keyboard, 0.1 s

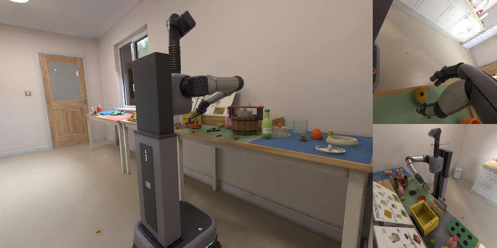R 39 216 1290, 0 100 0, -99 0 14, 47, tips 12 10 105, 20 69 105, 5 69 105, -8 33 56. Base. Camera 998, -1 15 99, 100 3 0

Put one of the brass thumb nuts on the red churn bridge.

> f7
